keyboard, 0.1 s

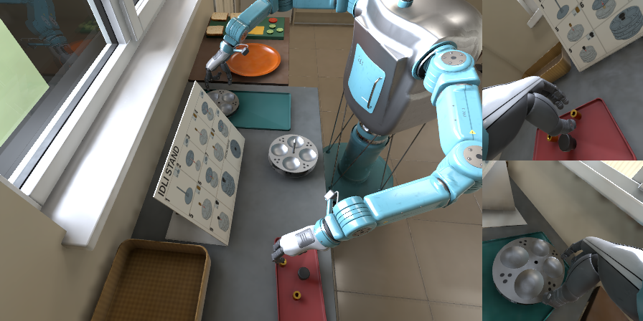R -119 731 948, 4 99 -16, -95 -1 -30, 49, tips 16 0 124, 21 93 125, 6 34 76. L 103 737 246, -5 100 -1, 97 5 24, 34, tips 15 -22 124, 24 -71 125, 7 -71 125. Base. Camera 810, -3 80 60, 100 3 0

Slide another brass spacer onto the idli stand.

R> a11 w10 q1 x1
